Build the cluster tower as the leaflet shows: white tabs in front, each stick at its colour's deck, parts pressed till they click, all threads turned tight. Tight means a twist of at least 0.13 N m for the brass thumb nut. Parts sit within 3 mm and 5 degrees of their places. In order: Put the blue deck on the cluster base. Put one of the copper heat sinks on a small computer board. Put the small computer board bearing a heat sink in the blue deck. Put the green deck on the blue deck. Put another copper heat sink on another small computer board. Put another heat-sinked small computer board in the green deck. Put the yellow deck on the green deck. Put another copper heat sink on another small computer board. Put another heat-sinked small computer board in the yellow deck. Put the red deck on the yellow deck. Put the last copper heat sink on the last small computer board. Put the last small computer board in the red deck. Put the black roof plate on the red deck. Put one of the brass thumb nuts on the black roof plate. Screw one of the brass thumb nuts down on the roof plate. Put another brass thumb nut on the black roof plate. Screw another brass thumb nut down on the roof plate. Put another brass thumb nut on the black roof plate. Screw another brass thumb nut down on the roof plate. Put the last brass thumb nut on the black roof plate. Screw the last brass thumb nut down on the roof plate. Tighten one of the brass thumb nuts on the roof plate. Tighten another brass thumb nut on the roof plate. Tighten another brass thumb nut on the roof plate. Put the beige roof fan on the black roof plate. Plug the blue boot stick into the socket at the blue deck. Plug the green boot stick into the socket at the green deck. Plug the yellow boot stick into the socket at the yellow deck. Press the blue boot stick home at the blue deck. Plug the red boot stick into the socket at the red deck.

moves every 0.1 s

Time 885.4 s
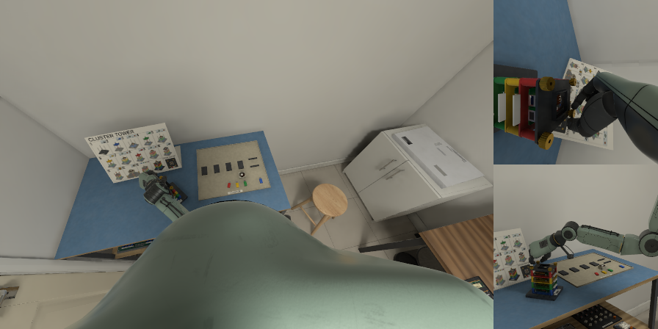C558 R384700351507570571400500509012t519534648i523577650m508552580r487551571e479665259

Rm500500507r500499506
Rt500501501m500501505r500498505
R499500500m500500503r500498505
Rm500500502
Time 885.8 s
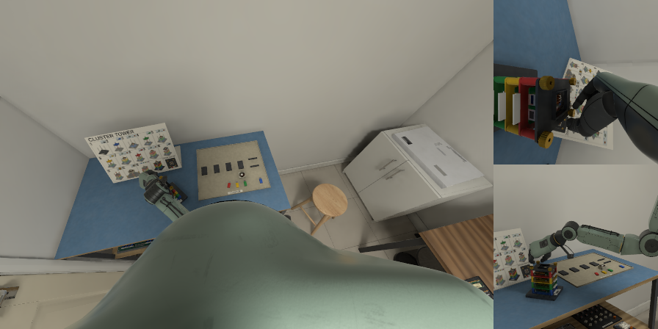C558 R384700351507570571400500509012t519534649i521578650m508552588r487549578e479665259

hold
R500500499500499500500m500501501
R501501499500492500500
R503501500500485500500
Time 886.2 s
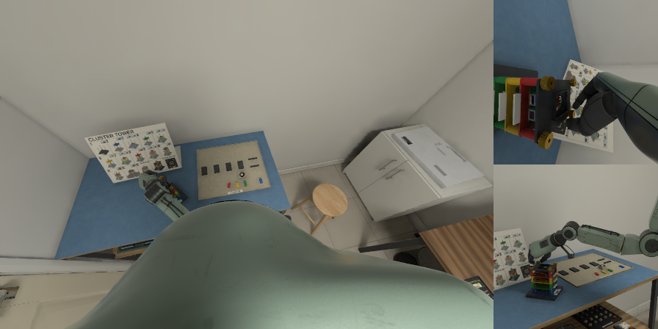C558 R384700351503570572400500504012t519534649i521578650m508553589r487548579e479665259

R504500501501482500500
R504500500500481500500
R503500500500481500500
R503500502500481500500
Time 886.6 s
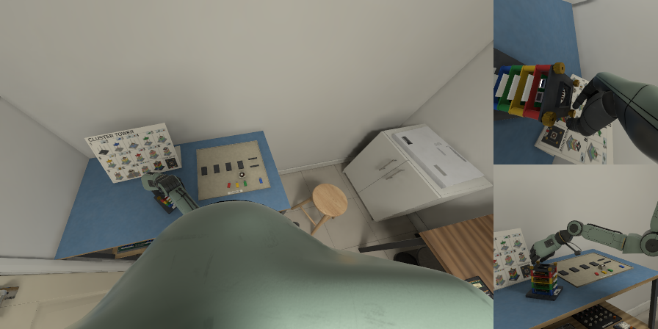C558 R384700351483569570403501476012t519534649i521578650m508553589r487548579e482665260

R503500502499482500500
R502500502499484500500
R501500501500490500500
hold
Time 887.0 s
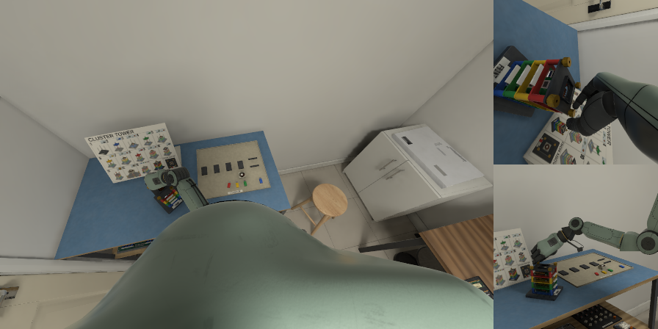C558 R384700351468569565410500456012t519534649i521578650m508553589r487548579e482665264

hold
Rt500503500
Rt501506500i500497501
hold
